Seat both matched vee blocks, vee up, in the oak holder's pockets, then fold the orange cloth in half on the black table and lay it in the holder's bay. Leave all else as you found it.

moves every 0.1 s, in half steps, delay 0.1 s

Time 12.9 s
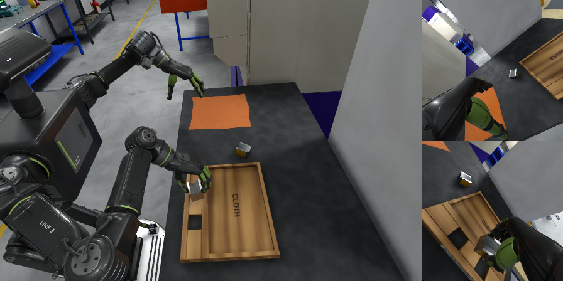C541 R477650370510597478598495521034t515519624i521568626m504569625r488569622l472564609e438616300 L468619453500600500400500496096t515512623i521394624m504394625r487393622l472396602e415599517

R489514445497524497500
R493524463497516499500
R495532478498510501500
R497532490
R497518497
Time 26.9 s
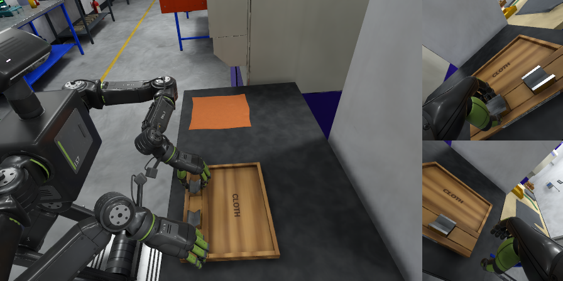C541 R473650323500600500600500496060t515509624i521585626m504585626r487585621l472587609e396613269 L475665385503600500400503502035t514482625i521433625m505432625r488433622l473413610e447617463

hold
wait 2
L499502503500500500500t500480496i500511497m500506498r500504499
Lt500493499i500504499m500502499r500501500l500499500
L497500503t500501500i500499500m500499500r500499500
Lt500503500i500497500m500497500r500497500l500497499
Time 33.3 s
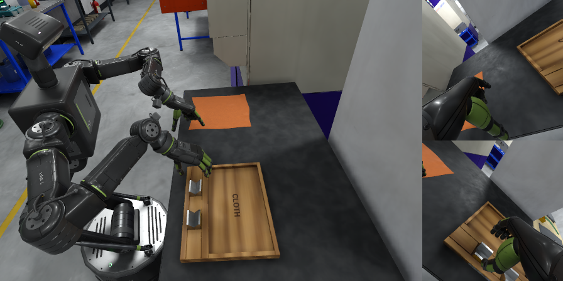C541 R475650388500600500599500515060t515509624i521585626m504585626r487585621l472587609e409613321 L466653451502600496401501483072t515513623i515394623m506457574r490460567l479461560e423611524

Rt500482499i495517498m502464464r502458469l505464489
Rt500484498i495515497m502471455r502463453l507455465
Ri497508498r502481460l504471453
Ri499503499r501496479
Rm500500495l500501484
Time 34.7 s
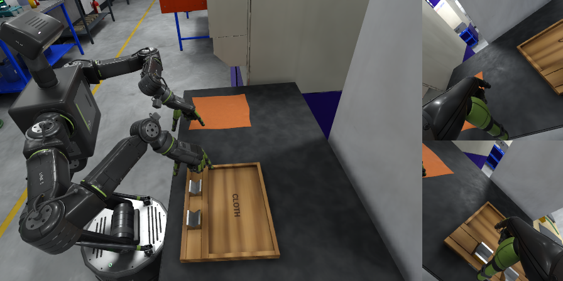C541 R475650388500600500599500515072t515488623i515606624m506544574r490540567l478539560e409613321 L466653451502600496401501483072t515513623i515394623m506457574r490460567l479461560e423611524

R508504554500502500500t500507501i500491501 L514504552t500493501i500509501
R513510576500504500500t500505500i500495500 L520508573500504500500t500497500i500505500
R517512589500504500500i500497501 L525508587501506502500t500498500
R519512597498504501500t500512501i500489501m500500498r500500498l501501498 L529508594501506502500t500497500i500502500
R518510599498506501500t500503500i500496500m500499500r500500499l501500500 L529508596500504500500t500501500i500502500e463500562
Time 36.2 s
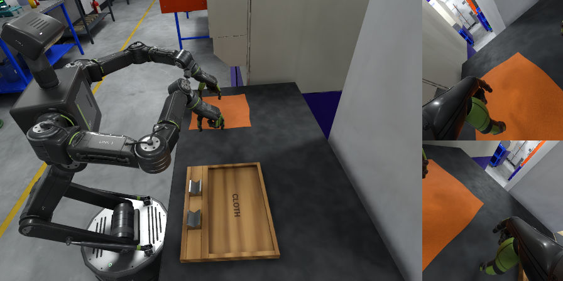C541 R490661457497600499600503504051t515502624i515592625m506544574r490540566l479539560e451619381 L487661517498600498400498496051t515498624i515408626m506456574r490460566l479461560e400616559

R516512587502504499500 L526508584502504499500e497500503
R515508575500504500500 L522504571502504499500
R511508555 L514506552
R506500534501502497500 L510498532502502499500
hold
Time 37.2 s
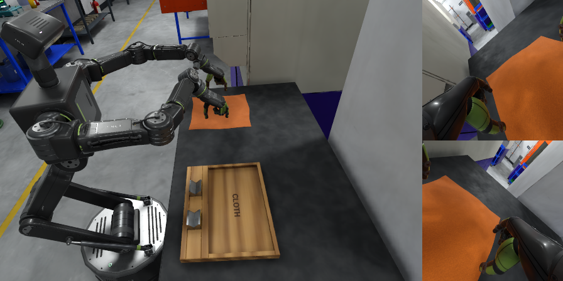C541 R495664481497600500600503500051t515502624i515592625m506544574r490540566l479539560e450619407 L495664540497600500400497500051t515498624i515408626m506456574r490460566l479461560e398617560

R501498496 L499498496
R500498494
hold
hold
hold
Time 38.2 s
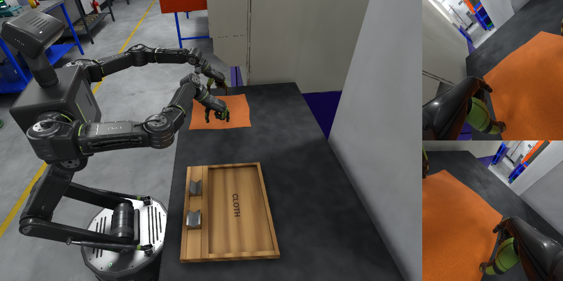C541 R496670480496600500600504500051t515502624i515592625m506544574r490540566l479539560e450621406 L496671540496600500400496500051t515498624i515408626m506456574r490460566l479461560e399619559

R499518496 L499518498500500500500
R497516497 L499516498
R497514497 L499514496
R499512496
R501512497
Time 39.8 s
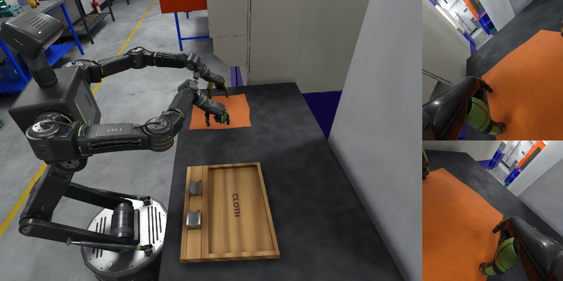C541 R496674480503600500600497499051t515501624i516591626m506544574r490540566l479539560e450624405 L496674539504600500400504500052t515499624i515408625m506456574r490460566l479461560e397623560

R499508496500498508500 L498510501500500508500e512492492
hold
R497506497501500502500 L497508499501500502500
Ri501499500 Lt501500500i500501500
Lt500496500i500506500m500500499r500500499l500500499
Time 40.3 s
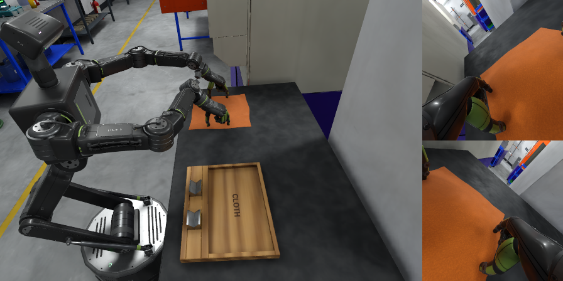C541 R496674480500600501600500500051t515502624i514592626m506544574r490540566l479539560e450624405 L496675539499600500400499500051t515498625i515408625m506456574r490460566l479461560e399621559

Rt500506500i501496500 Lt500490500i500512500m500500497r500500497l501500497
Ri501495500 Lt501482500i501520500
Lt501476499i501523499m500500497r500500497l501499497
Rt500506500i501494500 Lt502476498i502521498m500500497r500500497l501500498
Ri500494500 Lt502476496i502519496m500500497l500500498
Rt500506500i500493500 Lt502475495i502515496m500500497r500500497l500500498
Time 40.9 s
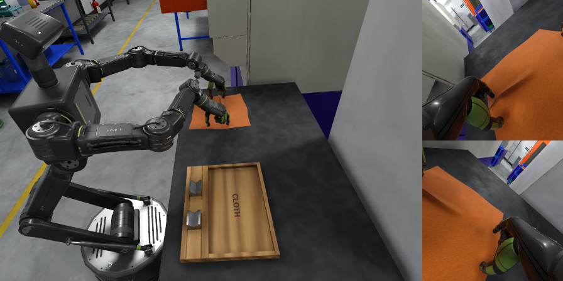C541 R496674480499600501600501500048t515504624i515590625m506544574r490540566l479539560e449624405 L496675539499600500400499500028t515487625i516430625m506456570r490460562l479460556e399621559

Rt500506500i500493500 Lt502477495i501512497m500500497l500500498
Rt500502501 Lt501482496i500509498m500500497r500499497l500499498
Ri501493501 Lt501487497i501507498m500500497l500499498
Ri501493501 Lt501490498i501508498m500500497r500499498
Rt500499500i500493501 Lt501489497i501509497m500499498r500499498l500499498
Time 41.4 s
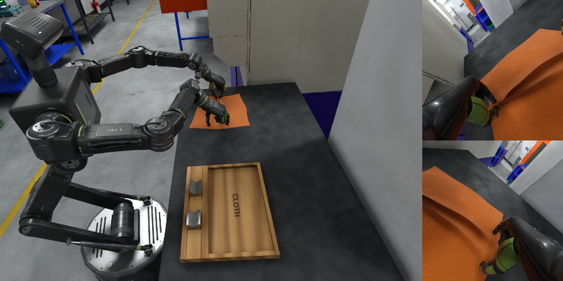C541 R496674480499600501600501500046t515504624i515587625m506544574r490540566l479539560e450624405 L496675539499600500400499500000t516464621i517446621m506456565r490459558l478460553e399622559

Ri500495500 Lt500488497i501510497
Lt501487496i502511496m500499499r500499499l500499499
Li502511496r499498499
R497506497i501495500 Lt501486495i502512496
hold
Ri500495500 Lt501485495i502513495
hold
Ri500494500 Lt501484494i502513494
Li502514494
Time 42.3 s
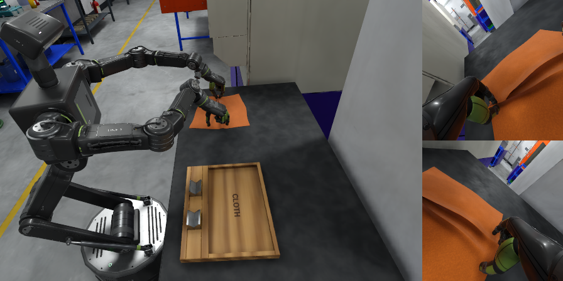C541 R496674480500600501600500500047t515503624i515585625m506544574r490540566l479539560e450624405 L496675539500600500400500500000t517462623i518448623m506455562r489457556l478458551e399622559

Rt500505500i501495500 Lt500484494
Rt500514500i501486499m500500497r500500497l500500498
Rt501522499i502478498
Rt501524499i502476497m500500497r500500497l501500497 Lt500483494
Rt501524497i502481496m501500497r500500497
Rt502524496i502487497m501500497r500500497l501501498
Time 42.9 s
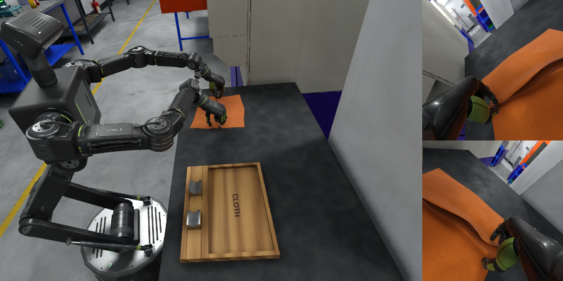C541 R495674480499600501600501500024t515514625i517563623m506544571r490540563l479539557e450624405 L496675539500600500400500500000t518462623i519448623m506455562r489457556l478458551e399622559

Rt502522495i501490497m500500497r500500497l501500498 Li500515493
Rt502518496i501491498m500500497r500500497l500500498
Rt501513497i500493498m500500497l500500498 Lt500483493
Rt500510498i500493499m500500497r500501497l500500498
Rt501512497i501492498m500500497l500501498
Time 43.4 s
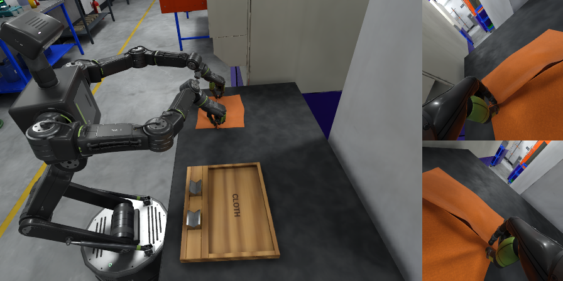C541 R495675480499600501600501500000t516534622i517552621m507544566r490540559l479540554e449624405 L496675539500600500400500500000t516462623i517448623m506455562r489457556l478458551e399622559

Rt501513496i502490497m500501498l500501498
Rt501515495i502489496r499501499
Ri502489496m500501499l500501499
Rt501516495i502488495r500501499
Rr500501499
R499506498498500501500t500517495i500488495r500501499
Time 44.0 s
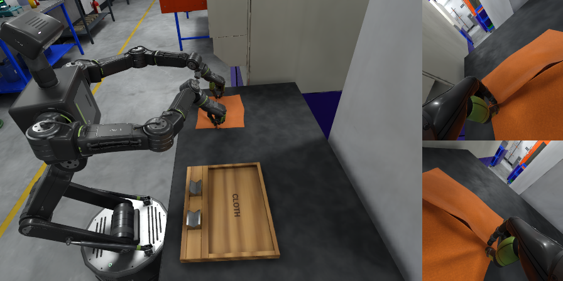C541 R496674479499600501600501500000t517534623i520550622m507545563r490542556l478542551e449624405 L496675539500600500400500500000t516462623i517448623m506455562r489457556l478458551e399622559

Ri499488495
R499506498t501517494i500487494
Rt502518494i501486494
hold
hold
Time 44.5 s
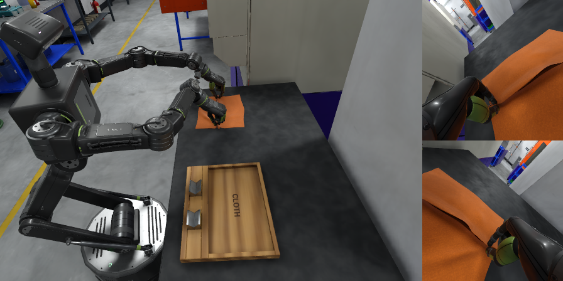C541 R496674480499600500600501500000t516534623i519549623m507545563r490543556l478542551e449624406 L496675539500600499400500500000t516462623i517448623m506455562r489457556l478458551e399622559

R499502496t502519493i500486493 L499502503
R499498496t501516495i498489495 L498500501t501486495i502513495
R501496496t501514496i499490496 L498498501t501487496i502511496
R499494496t503513496i502491496 L496494501t501488496i502509497
R499484496i502491497 L496484501t500488496
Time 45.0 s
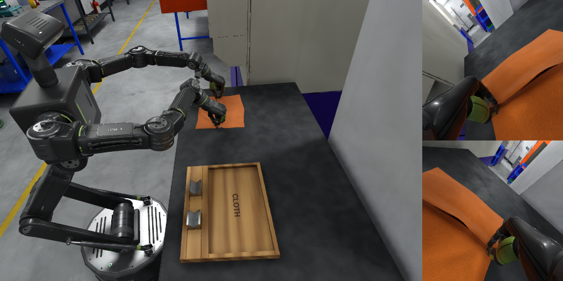C541 R496674480499600500600501500000t514535624i517548623m507545563r490543556l478542551e449624406 L496675539499600500400499500000t516462624i517448624m506455562r489457556l478458551e399621559

R497470497t502512496 L497472499t500489496
R497460497i501492497e501490504 L497460497i501508497
R497456497t502512497 L497454497t500490497
R497458499 L497454499
R499458498 L497460499
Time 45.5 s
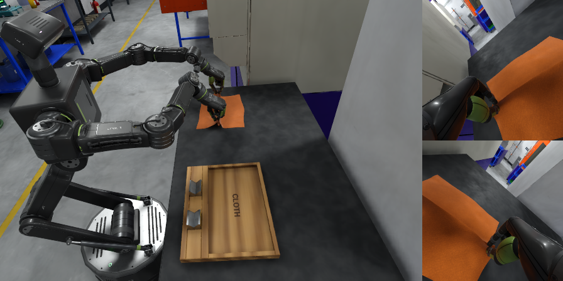C541 R496666479499600500600501500000t514536624i518549624m507545563r490543556l478542551e450621405 L496666539499600500400499500000t517462624i518448624m506455562r489457556l478458551e398618560

R499464498 L499464498
R497472497 L499472496
R497486497 L499484496
hold
hold
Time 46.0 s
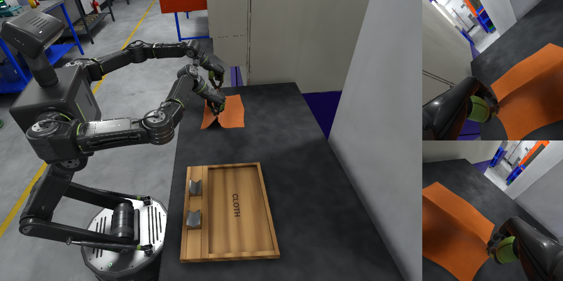C541 R496659479499600500600501500000t514536624i517549624m507545563r490543556l478542551e450617405 L496660539499600500400499500000t516462624i518448624m506455562r489457556l478458551e399615560

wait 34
Rt503510497
hold
hold
hold
hold
hold
hold
hold
hold
hold
hold
hold
hold
hold
hold
hold
hold
hold
hold
hold
hold
hold
hold
hold
hold
hold
hold
hold
hold
hold
hold
hold
R510478499501500496500 L510478497501500496500
R525458499501500491500 L522456497500500492500
R537438497500500487500 L535438498500500487500
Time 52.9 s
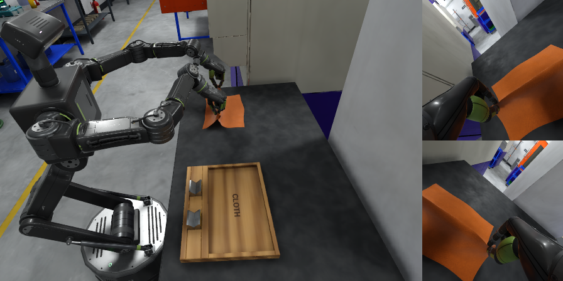C541 R498656480501600500600499500000t512537624i517549624m507545563r490543556l478542551e450616406 L498657539501600500400501500000t516462624i518448624m506455562r489457556l478458551e399615559

R539430496500500485500 L541430498500500485500
R530432497500500481500 L532430496500500481500
R512448498500500479500i501492497 L511448496500500481500
R474490498501500483500 L474488498501500483500e464504532
R441530497501500489500 L441530499501500489500
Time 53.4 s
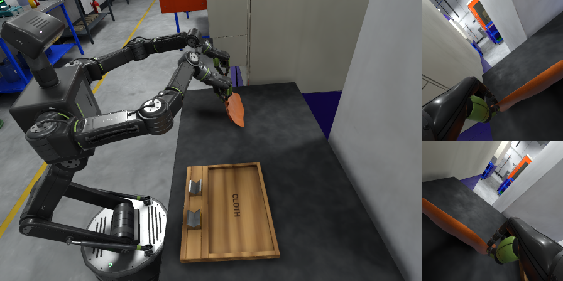C541 R505642479516599500599484500000t512537624i517549624m507545563r490543556l478542551e450608407 L506643539516599500401516500000t516462624i518448624m506455562r489457556l478458551e402611557

R430552496t504511497i501492497 L429550499i500508497
R432552498501500502500 L432552498
R436552497500500506500e499538498 L436552497500500506500
R438552496499500509500i502491497e499522498 L439552498499500509500
R438554496500500508500e499508504 L439552498500500508500
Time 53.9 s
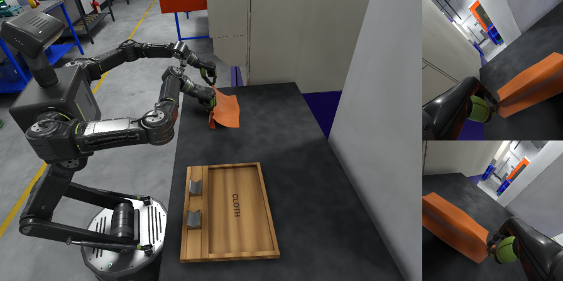C541 R488655480517599500599483500000t512536624i517548624m507545563r490543556l478542551e451615403 L488656539517599500401517500000t516462624i517447624m506455562r489457556l478458551e386616568

R438552496500500508500t504512496 L437554499500500508500
R441548497500500508500t504514496i501489495 L441546499500502506500
R449546497499500509500 L449546499500502508500
R466536498499500509500 L466536498499500511500
R480530498500500513500 L480530498500500513500
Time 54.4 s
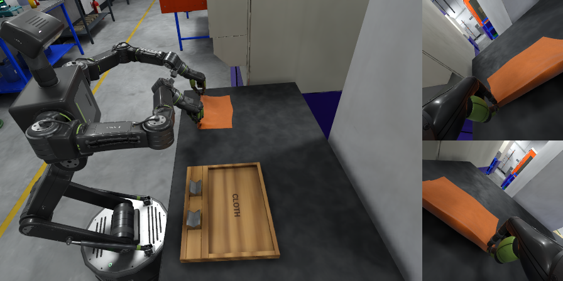C541 R473669480510599500599490500000t512537624i517549625m507545563r490543556l478542551e450620403 L473670540510599500401510501000t516461624i517447624m506455562r489457556l478458551e375620572

R489526497500500515500 L487526498500500515500
R491522497500500513500 L491522497500500513500
R493512498500500508500 L493512498500500508500
Rt504513496
hold
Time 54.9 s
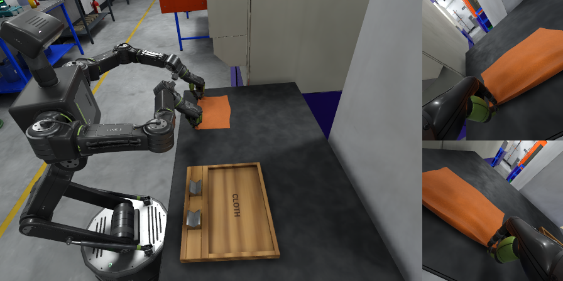C541 R470674480501600500600499499000t512537624i517549625m507545563r490543556l478542551e450623403 L470674539501600500400501501000t516461624i517447624m506455562r489457556l478458551e376621572

hold
R493504498t504510497i501492497m500500501r500500501 L493504498t500494498i501505498m500500501r500500501l500500501
R491502497t503496500i499508501m500499505r500499502l501498502 L491504497t499507500i499492501m500500504r500501502l501501504
R489502497t503480501i498526502m500498508r500498505l500499504 L489504497t499522501i498477501m500501509r500502505l501502506
R489502497t503475500i498531500m500500506r500498508l500498505 L489504497t500527501i499472501m500501506r500502508
R491504497t501479500i499532499m500500504r500499507 L491502499t500520500i499472500m500500504
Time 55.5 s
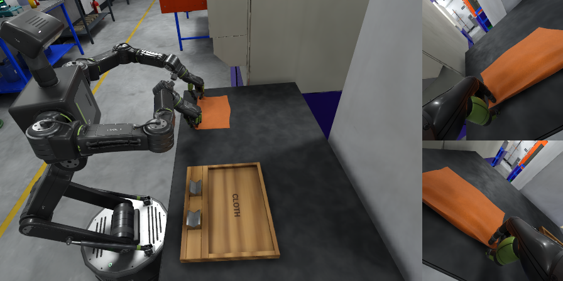C541 R468674480500600500600500500010t514526625i516559625m507543569r490541560l478540554e450623403 L469675539501600500400501501012t515474624i516438624m506456569r490459560l478460555e376620572

R495504497i499526497m499501503l500500502 L494504500t500511500i500477499m500500502r500501505l500500502
R497502497t500497500i500518498m500500504r500500502l501500502 L496504499t500504500i500484499m500500504r500500502
R495502497i500511499m500500503 L493502498i500489499l500500502
R491500499i500499501l500500502 L491502497i500497500
R489500499i500492502l500500502 L489502497i500507501
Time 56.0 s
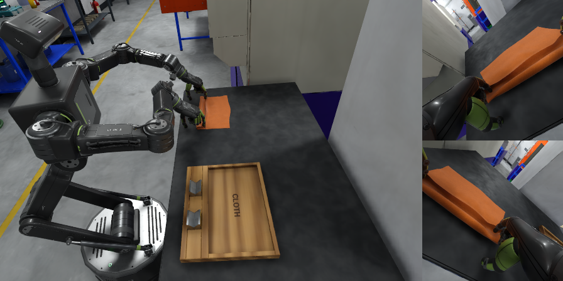C541 R467674479500600500600500499041t515512624i515593623m506544574r490540566l479539558e450623403 L467675539500600500400500501040t515487624i515408624m506456574r490460566l478460559e374620573

R489500499t500498500i500490502 L489502499t500504500i500509501l501501501
R489502497i500493501 L489502499i499508501
R489502497t500497500i500494501 L489502497t500505500i500506500
R491502497i500494501 L491502497t500504500i500506500
R491502499i500493500 L491502499i500506500
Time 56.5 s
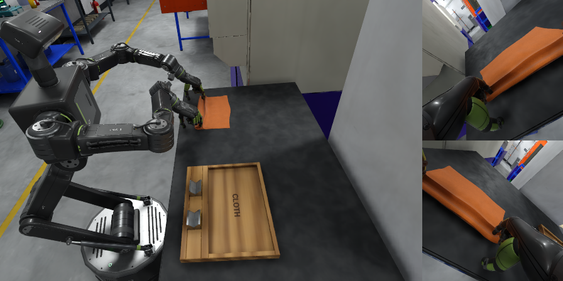C541 R465674479501600500600499499038t515511625i515586626m506544574r490540566l478539560e450624403 L466675539501600500400501501038t515489624i515415625m506456574r490459566l479461560e373620573

R489502499t500500499 L491502499i500505501
R489502499t500501500i501493500 L489502499i500505501
R489502497i501494500 L489502499
R489502497 L491504499t500499500
R491500499 L495502497t500498500i501505500
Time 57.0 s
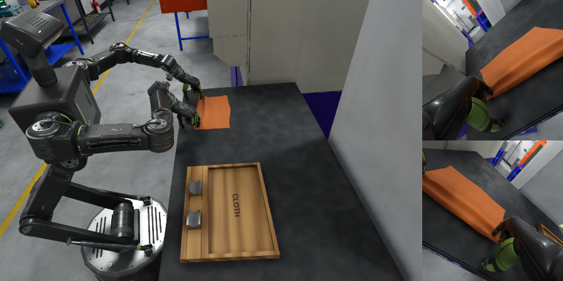C541 R464674479501600500600499500037t515511624i515582626m506544574r490540566l478539560e450624404 L464674539501600500400501501039t515491624i514417626m506456574r490459566l479461560e371620574

R493490498 L495492497
R496478499t500504500i500492500 L495480497t500495500
R497466499i500495500 L497466499t500495500i500505499
R497462499t500504500i500498500e503472503 L499460498
R497464497t500504500e503466503 L499462496t500496500i500502500e501482502
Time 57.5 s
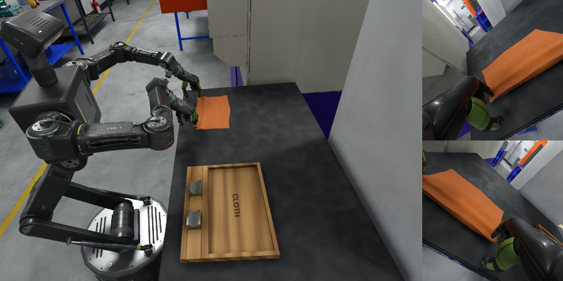C541 R463669480500600500600500500029t515515624i515575625m506544574r490540566l478539560e450622404 L463670540500600500400500501031t515486624i515423625m506456574r490459566l479461560e370619574

R499470496i500496500e503468501 L499468496t500499500i500501500
R499480498t501508499i501492499m500500498r500500498l500500498 L499480498t501493499i501508499m500500499r500500499l500500499
Rt500501500i500501500m500499500r500500501l501500500 Lt500497500i500504500m500501500r501500500
Rm500500501r500500501 Lt501489499i501510499m500500498r500500498l500500498
Rr500500501l500500501 Lt499502501i499495501m500500501r500500501l500500501
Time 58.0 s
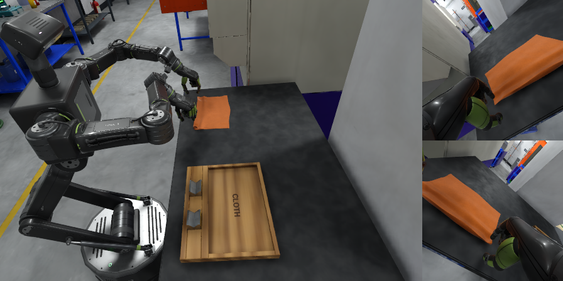C541 R463664480500600500600500500022t515520624i516572625m506543574r490540566l479539559e451616404 L464665540500600500400500501022t516480624i516429625m506457574r490460565l479461559e371616574

hold
hold
Lt500502500i500498500
R504504499501500502500t500501500i500499500 L505502496501500502500t500499500i500501500
R515512502500502506500 L517510495500502506500
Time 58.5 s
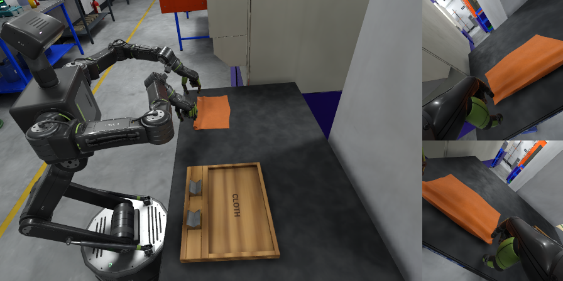C541 R463664480500600500600500500026t515518625i515575625m506544575r490540566l478539560e451616404 L464665540500600500400500501026t515482625i515425626m506456574r490460566l478461560e371616574

R524518503500504513500 L527518494500504513500
R526522504500504515500 L531522492500504515500
R521522502502502512500 L527520494501502510500
R513520500 L515518495502502506500
R504518499 L503518497
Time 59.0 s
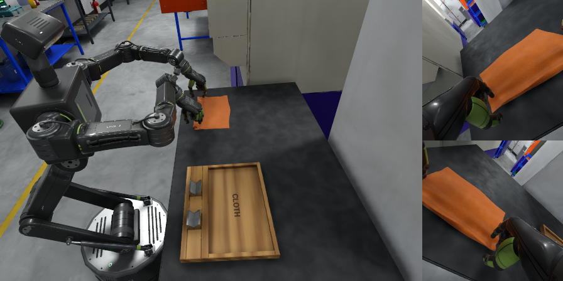C541 R469670481490599500599510497025t515519625i515574625m506544575r490540566l478539560e450618404 L470671539490599500401490503024t515481625i515426626m506456574r490460566l478461560e380618571

R499518498500502500500 L499518498500500500500
R497514499 L499514498
R499506498500500500500
R493504498 L493506498i500499500
R484504496 L483506499
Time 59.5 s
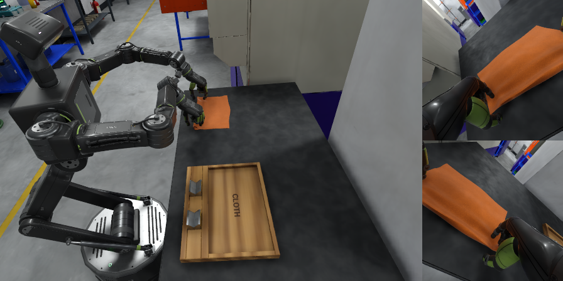C541 R469673481490600500599510497025t515519625i515574625m506544575r490540566l478539560e450620405 L471674538490600500401490503024t515481625i515427625m506456574r490460566l478461560e382619570

R476504497 L475506499i500499500
R474504498i500498500 L472506498
R472506498i500496500 L470506499
R472506498 L471506501i501506500
R474500498i500494500 L473502502
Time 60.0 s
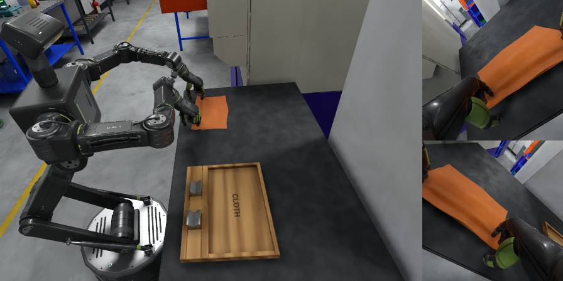C541 R464673481491600501600509497027t515519625i515578626m506544575r490540566l478539560e450620405 L466674538491600500400491504027t515481625i514421626m506456574r490460566l478461560e377619572

R478492496i501493499 L479492500i501507500
R489480497500500500500 L487480498500500500500i501507499
R499466498500500494500i500499500 L499466496500500494500i500504499
R503462497501500489500i500502500 L505460496501500489500i500499500
R505464496500500485500 L505464496500500487500
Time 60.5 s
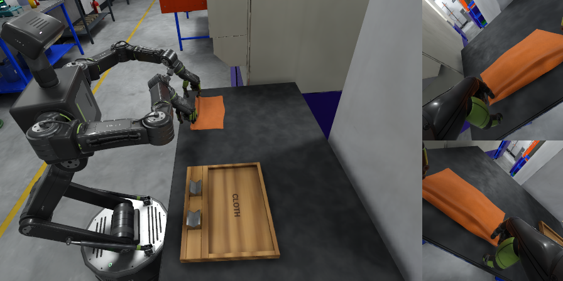C541 R461668481493600500600507497024t515519625i515572625m506544575r490540566l478539560e450618406 L463669539493600500400493503023t515481625i516429625m506456574r490460566l478461560e374618573

R505474496498500488500 L504474499499500490500i499497501
R502486499i500501500 L502486499500500494500
Li500499500
hold
L499498496
hold
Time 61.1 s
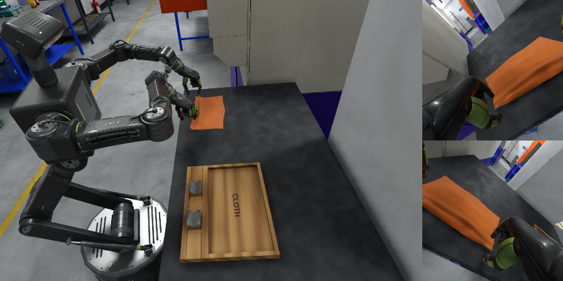C541 R463664481500600500600500497025t515519625i515574625m506544575r490540566l478539560e450615406 L465665539500600500400500504024t515480625i515426626m506456574r490460566l478461560e372617574

hold
L499498496
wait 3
R509512495t500504499i500498500m500500499 L510510497t500499500i500501500e510498497
R519524492t500508499i500494500m500500498r500500498l501500498e500520494 L520522498
R522530491t500503500i500498500m500500499r500500499l501500500 L525528499
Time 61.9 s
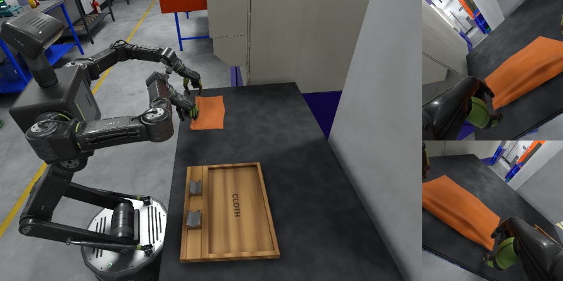C541 R464666481499600499600500497022t515521624i515573625m506544574r490540566l478539560e450615406 L466667538500600500400500504024t515480625i515426626m506456574r490460566l478461560e373617574

R522530491502502499500t500498500i500501500m500500501r500500501 L523530499
R513524494r500500501l500500501 L515524500
R503518497t500497500 L506518498
R499516498 L499516498500502500500
R499514498 L497514499
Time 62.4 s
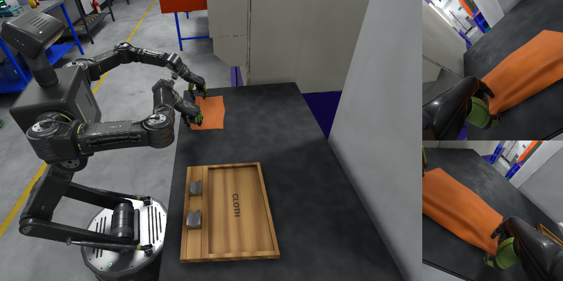C541 R468673480500600500600500496022t515521624i515573625m507544575r490540566l479539560e450620404 L470674539499600500400499504023t515480625i515426626m506456574r490460566l478461560e377620572

R499508498 L497510497500500500500
hold
Ri499501501
hold
Rt500505501i500497501 Lt500495500i500505500
R499506496t500504500i500495500 L497506499
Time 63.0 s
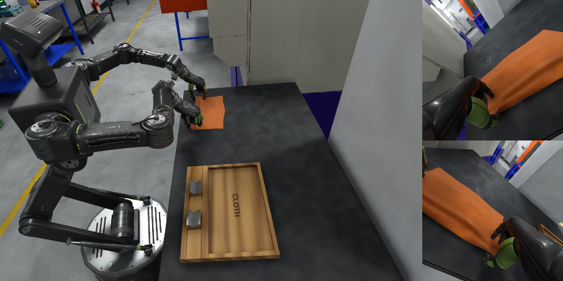C541 R468674480501600500600499496022t515521624i515572625m507544575r490540566l479539560e450620404 L471674539501600500400501504023t515480625i515427625m506456574r490460566l478461560e377620572

R499504496t500505500i500495500 L497504499t500494500i500505500
R497504497t500505500i500494500 Lt500493500i500506500
Ri501494500 Lt500494500i500506500
Rt500504500i501493500 Lt500494500i500507500
Rt500505500i501498499 Lt500495499i501508499
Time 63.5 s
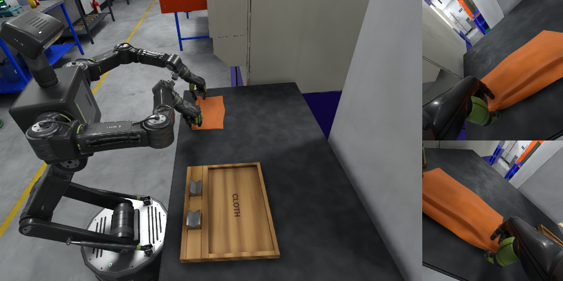C541 R469674480501600500600499496014t515528625i515569626m507544575r490540566l479539560e450620404 L471674538501600500400501504014t515472625i514430626m507456574r490460566l478461560e377620572

Ri500498499 Lt500494499i501503499
Rt500504500 Lt500494499
Rt500505500i500498500
Rt500505500i500498500 Lt500496500i500501500
Rt500505500 L496504499t500496500i500501500
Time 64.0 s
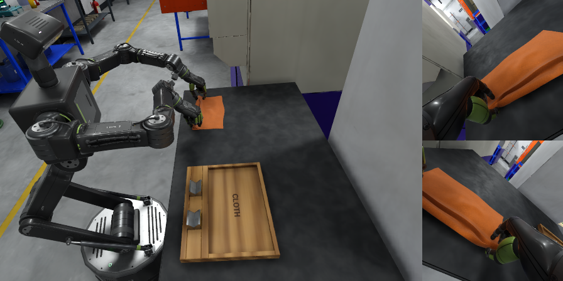C541 R468674480501600500600499496008t515534625i515570626m507544575r490540566l479539560e450620404 L471674538501600500400501504008t515466624i515431626m507456574r490460566l478461560e377620572

Rt499506499 Lt500495500
R497506499t499506499 Lt500494500
Rt500506499 Lt500493500
Rt500506499 Lt500492499
Rt500506499 Lt500490499
Ri501496499
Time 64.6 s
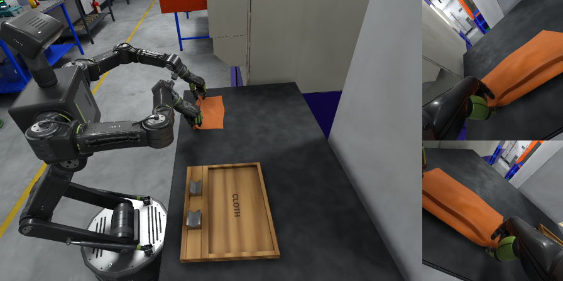C541 R468674480501600500600499496005t515538625i514571626m507544575r490540566l479539560e450620405 L470674538500600500400500504005t514463626i515429626m507456574r490460566l478461560e377620572

R499506496t500511496i502488497m500500498r500500499l500500499 Lt500490498
Rt501518493i503480495m500500497r500500497l500500497 Lt501488496i501510498r500500499l501500499
Rt502522490i504477493m500500497 Lt502481493i502518496m500500497r500500497l501500497
Rt502515493m500500497r500500497l501501497 Lt502478491i503524493
Rm500500497r500500497l501501498 Lt502482492i503522493m500500497r500500497l501500497
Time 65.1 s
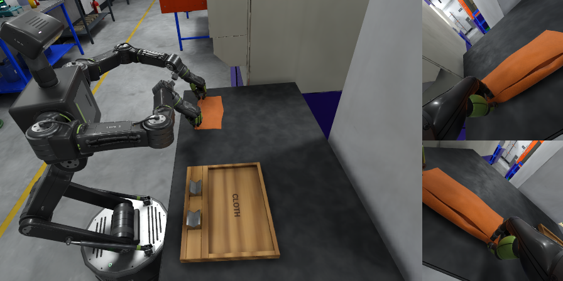C541 R468674480500600500600500496000t516547622i516562624m507544572r490540564l479539557e450620404 L471674539500600500400500504000t515451623i515433625m507456574r490460565l479461559e377620572

R495502497m500500497r500500497l501501498 Lm500500497r500500497l501500497
Rm500500497r500500497l500500498 Lm500500497r500500497
Rm500500497r500500497l500500498 Lm500500497r500500497l500500498
Rt500513494i501485495m500500497l500500498 Lt502485493i503519494m500500497r500500497l500500498
R497500497t500511495i501487496m500500497r500501498l500501498 L496502499t502487495i503517495m500500497l500499498
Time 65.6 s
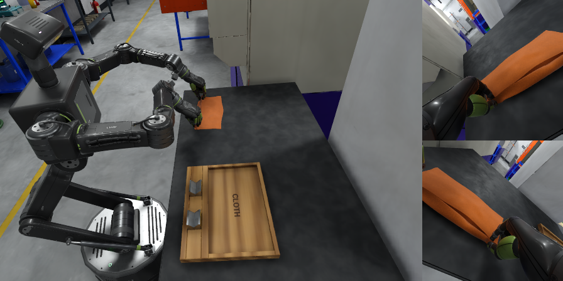C541 R468674480500600500600500496000t517547622i517562624m507544567r490540559l479540554e450620404 L471674538500600500400500504000t515450623i515435625m507456569r490460561l479461554e377620572

R497498497t500509496i501489497m500500497 L496500499t501489495i502516495m500500497r500499497l500499498
R497496497t500508497i501490498m500501498r500501499l500501499 L496498499t501490496i502514496m500500497
R497492497t500507497i501491498m500501498r499501499l500501499 L496494499t501491496m500500497l500499499
R499482498 L496482499i502513497m500500497r499499499
R499470498r499501499 L497470499t501492497i502512497m500499498l500499499
